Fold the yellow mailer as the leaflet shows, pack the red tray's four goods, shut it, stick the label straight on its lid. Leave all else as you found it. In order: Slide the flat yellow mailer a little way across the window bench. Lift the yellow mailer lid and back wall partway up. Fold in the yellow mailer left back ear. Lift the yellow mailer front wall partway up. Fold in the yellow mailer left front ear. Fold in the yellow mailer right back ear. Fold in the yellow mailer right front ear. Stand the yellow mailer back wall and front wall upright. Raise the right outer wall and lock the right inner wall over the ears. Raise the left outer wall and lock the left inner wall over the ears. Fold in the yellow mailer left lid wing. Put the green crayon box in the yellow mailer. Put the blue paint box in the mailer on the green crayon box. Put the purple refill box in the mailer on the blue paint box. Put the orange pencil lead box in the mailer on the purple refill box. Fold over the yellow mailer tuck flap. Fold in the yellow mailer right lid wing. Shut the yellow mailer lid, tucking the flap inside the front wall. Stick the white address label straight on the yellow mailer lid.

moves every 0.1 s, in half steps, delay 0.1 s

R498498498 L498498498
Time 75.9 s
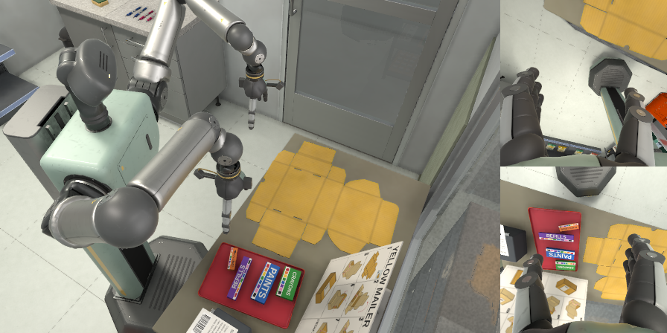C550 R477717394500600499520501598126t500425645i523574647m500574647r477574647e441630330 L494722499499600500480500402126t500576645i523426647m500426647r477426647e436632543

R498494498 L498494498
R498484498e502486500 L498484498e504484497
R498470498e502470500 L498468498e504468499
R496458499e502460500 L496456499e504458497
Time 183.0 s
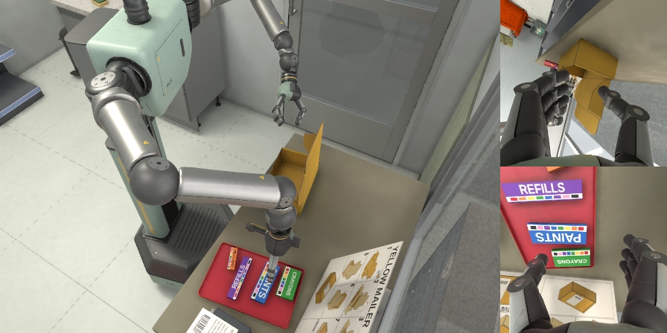C550 R509753369499600501532500595120t500432645i523569647m500569647r477569646e442648364 L525743506497553415598518508045t500532645i523470646m500470646r477470647e489662620

R531518410500510498500
R518510445
R505502483
hold
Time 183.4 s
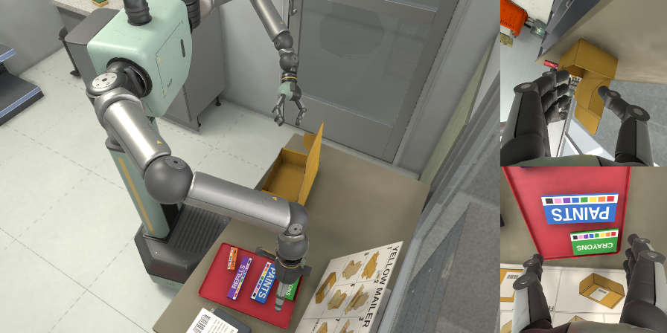C550 R515756354500600501537499593126t500425645i523573647m500574647r477573647e448652367 L526743506497553415598518508045t500532645i523470646m500470646r477470647e489662620

hold
hold
hold
R498524502504498499500
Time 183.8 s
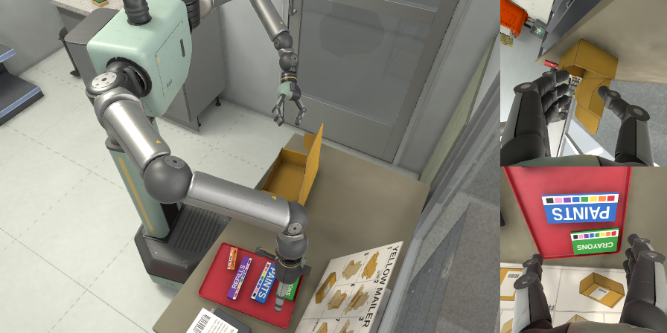C550 R515756354500600500537500593126t500425645i523573647m500574647r477573647e448651367 L525743506497553415598518508045t500532645i523470646m500470646r477470647e489662620

R497546507509498496500
R497546507507498496500
R498534502504498497500
R498528502
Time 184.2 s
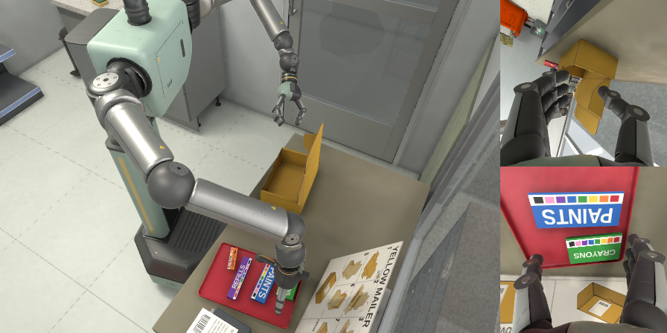C550 R515765355502600505536495593126t500425645i523573647m500574647r477573647e449656367 L525743506497553415598518508045t500532645i523470646m500470646r477470647e489662620

R496524501
R496514501
hold
hold
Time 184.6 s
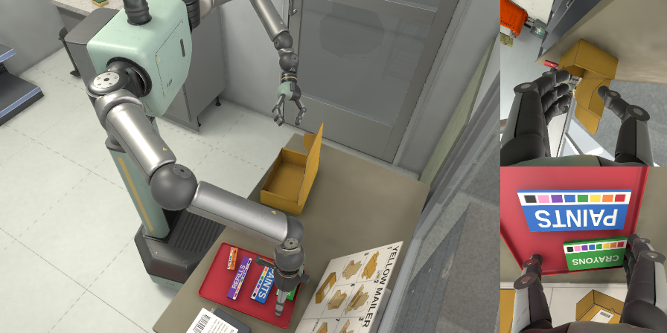C550 R515768355502600505535494593126t500424645i523574647m500574647r477573647e449659368 L525743506497553415598518508045t500532645i523470646m500470646r477470647e489662620

hold
Rt500504500i500497500m500497500r500496500
R496504499t500506500i500495500m500495500r500495500
R495504497502500500500i500495500m500495500r500495500
R495504495t500507501i500495500m500495500r500495500
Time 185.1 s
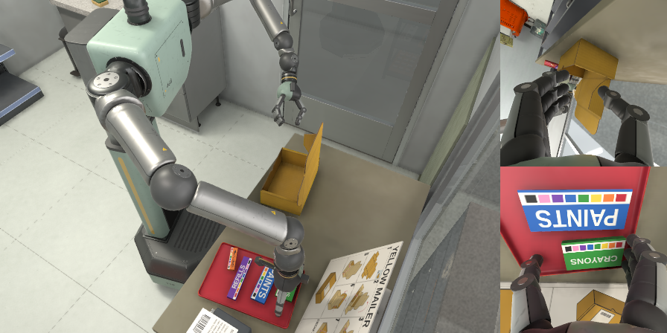C550 R515768355502600505535494593126t500425644i523571646m500571646r477570646e449659368 L525743506497553415598518507045t500532645i523470646m500470646r477470647e489662620

R495504495t500508501i500494500m500495500r500495500
R495504495i500495500m500495500r500495500
R495504495t500507501i500495500m500495500r500495500
R495504495504500499500t500507501i500495500m500495500r500495500
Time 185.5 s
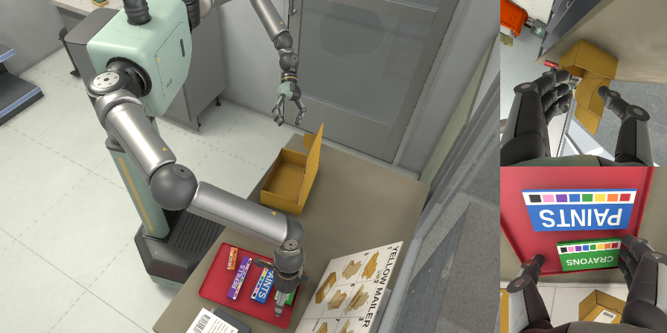C550 R514768354502600505535495593117t500429643i523564646m500564647r477564647e450659368 L525743506497553415598518508045t500532645i523470646m500470646r477470647e489662620

R495504493i500495500m500495500r500495500
R495504495t500507501i500495500m500495500r500495500
R495506495496500501500t500506501i500494500m500495500r500495500
R495508495491500504500t500506501i500494500m500495500r500495500
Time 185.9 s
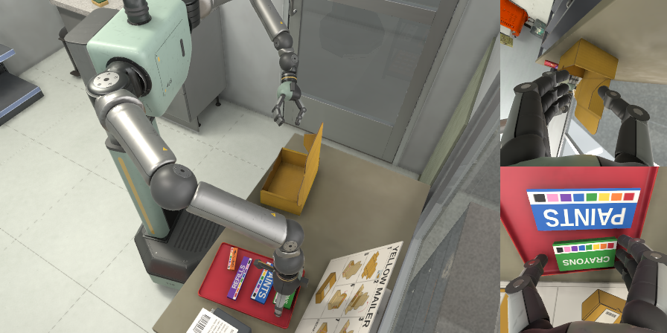C550 R514768353502600504536496593107t500434644i523558646m500558647r477558646e450659368 L525743506497553415598518508045t500532645i523470646m500470646r477470647e489662620

R495506497t500506501i500494500m500495500r500494500e509514506
R493504495498500500500t500506500i500494500m500494500r500494500
R493504493t500505500i500494500m500494500r500494500
R492504491t500505500i500493500m500494500r500494500
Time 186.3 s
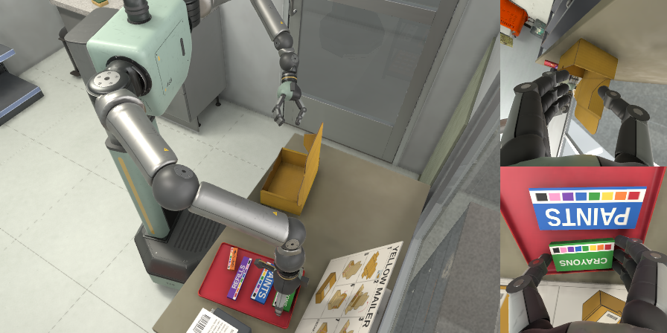C550 R514769352500600500535500594096t500440645i523553646m500554646r477553646e450660368 L526743506497553415598518508045t500532645i523470646m500470646r477470647e489662620

Rt500505501i500493501m500494501r500494501
Rt500500501i500498501m500493501r500499501
hold
R493502497t500505500i500497500m500498500r500498500
R493492497t500513500i500494500m500496500r500494500
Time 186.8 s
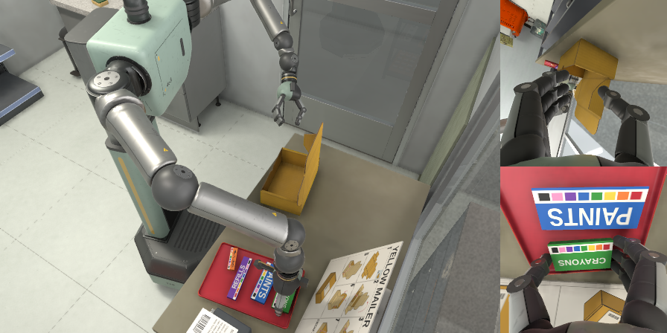C550 R514769352501600501535499594092t500441645i523551646m500550646r477551647e450661368 L525743506497553415598518508045t500532645i523470646m500470646r477470647e489662620

R495476497t500520500i500490500m500492500r500490500
R498454498t500520500i500489500m500490500r500490500
R496446503t500520500i500488500m500489500r500488500
R498462502
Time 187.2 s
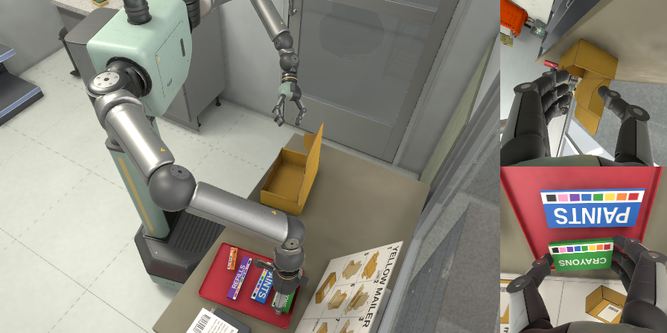C550 R513764351500600500536500593089t500444645i523551646m500551646r477550646e448658367 L526743506497553415598518507045t500532645i523470646m500470646r477470647e489662620

R498486500
hold
hold
R487472535
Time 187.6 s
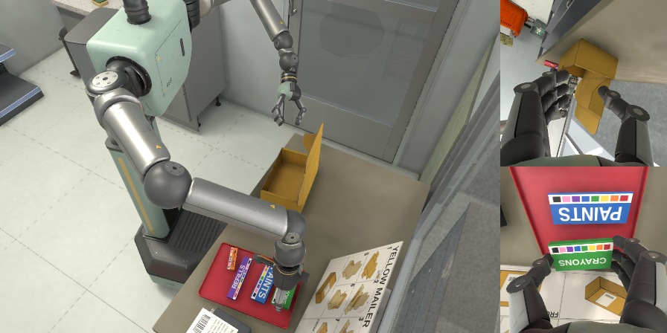C550 R513760351500600500536500593089t500443645i523550646m500550646r477550646e447655366 L525743506497553415598518508045t500532645i523470646m500470646r477470647e489662620

R475444568
R470438586
R469454590500502500500e480472492
R470470596
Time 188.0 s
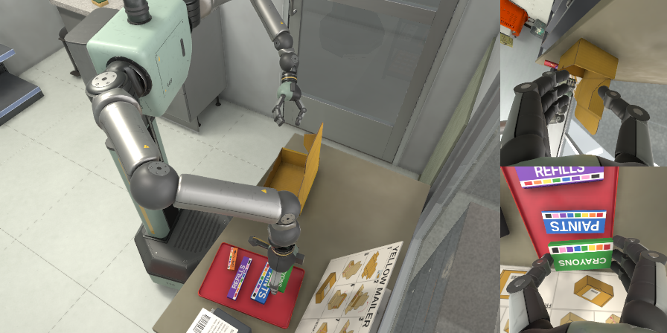C550 R509751363500600499536500593089t500443645i523550646m500550646r477550646e441650363 L525743506497553415598518507045t500532645i523470646m500470646r477470647e489662620

R470482596
R469488600502502502500
R471488602
R484490601
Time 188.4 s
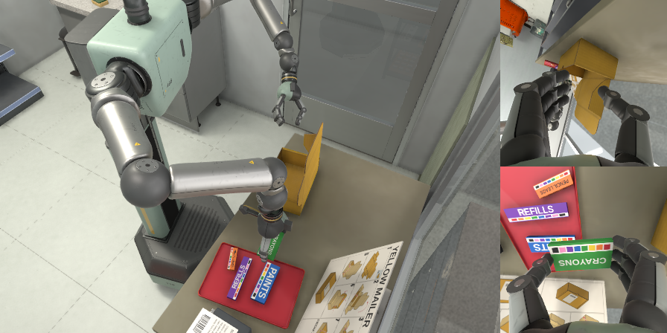C550 R503746385500600499537501593089t500443645i523550646m500550646r477550646e439648362 L526743506497553415598518508045t500532645i523470646m500470646r477470647e489662620

R495494599e546494525
R514498599502502500500
R532500598e571490547
R540502596e580486561
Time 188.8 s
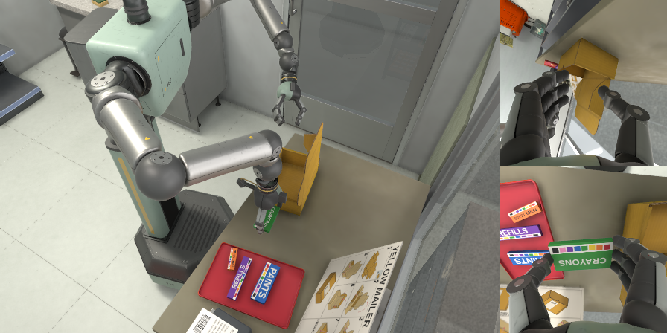C550 R502745406500600500538500593089t500443645i523550646m500550646r477550646e447647367 L525743506497553415598518508045t500532645i523470646m500470646r477470647e489662620

R544500595e579488570
R542502596500502500500
R544502595
R543502593
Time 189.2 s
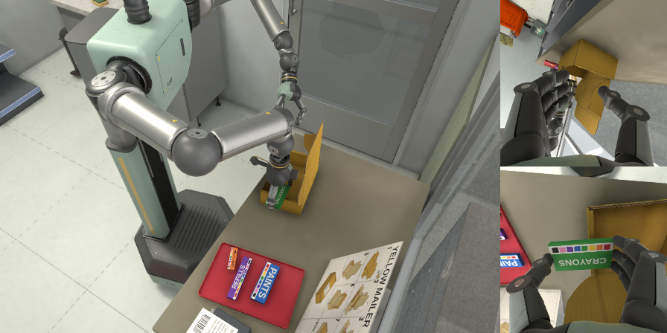C550 R512746428500600499539501592089t500443645i523550646m500550646r477550646e464645381 L526743506497553415598518507045t500532645i523470646m500470646r477470647e489662620

R540506588502500500500
R533518573e544514567
R525530554
R513548532
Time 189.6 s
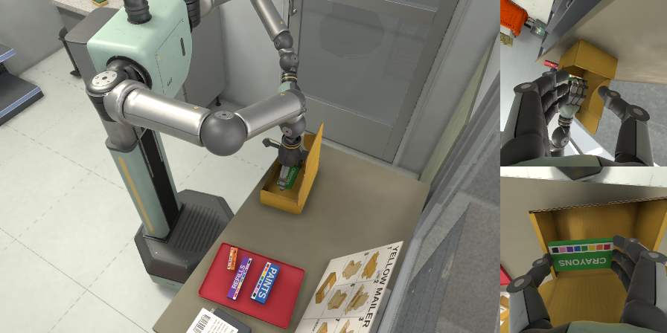C550 R522748447499600500539500592089t500443645i523550646m500550646r477550646e476648397 L526743506497553415598518508045t500532645i523470646m500470646r477470647e489662620

R505564515
R498568502
R498566500
R498550498
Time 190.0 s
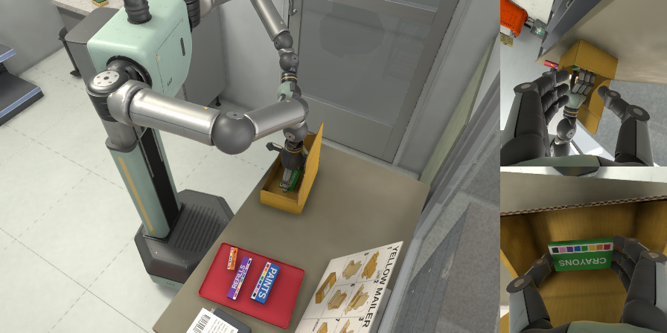C550 R524761452500600500539500592089t500443645i523550646m500550646r477550646e480656403 L525743506497553415598518508045t500532645i523470646m500470646r477470647e489662620

R498534498500502500500
R498516498
R496504499
hold
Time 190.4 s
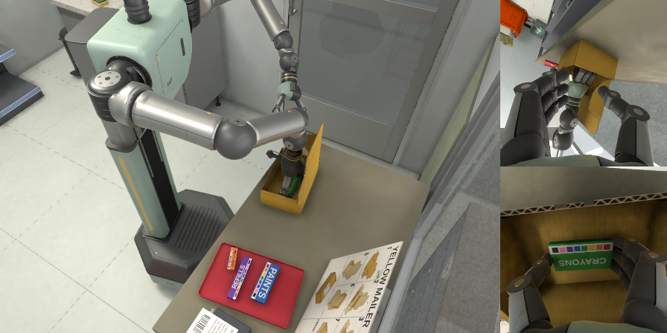C550 R525769452500600500540500592089t500443645i523550646m500550646r477550646e480662405 L525743506497553415598518507045t500532645i523470646m500470646r477470647e489662620

hold
R496498499t500515500i500491500m500492500r500492500
R496496499t500505500i500497500m500497500r500497500
R498494498t500499500i500501500m500501500r500501500
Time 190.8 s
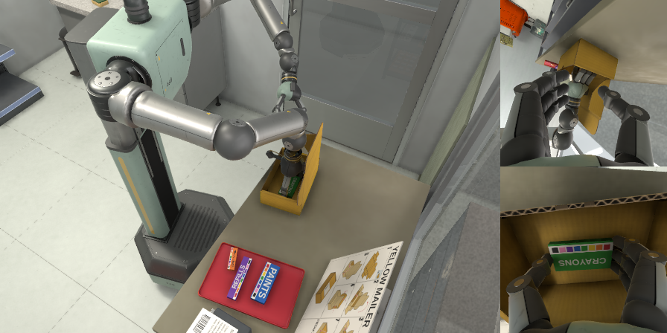C550 R524769452500600500540500592090t500443644i523550646m500550646r477550646e480662404 L526743506497553415598518508045t500532645i523470646m500470646r477470647e489662620

R498494498
Ri500501500m500501500r500501500
R498492498t500500501i500501500m500501500r500501500
R498476498t500498500i500503500m500503500r500503500
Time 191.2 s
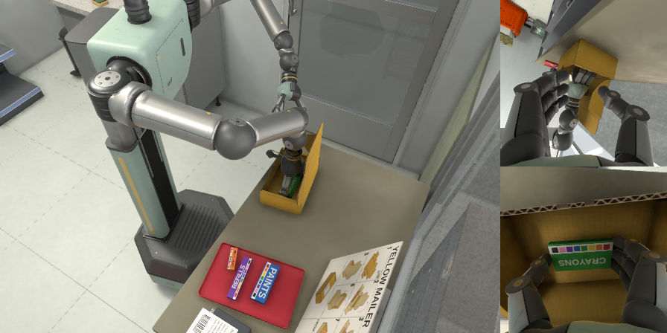C550 R524769452499600500540500592093t500441644i523552646m500552646r477551646e480661404 L525743506497553415598518507045t500532645i523470646m500470646r477470647e489662620

R498456498t500495500i500507500m500507500r500507500
R498448498t500496500i500507500m500507500r500508500
R498448498t500499500r500505500
R498448498
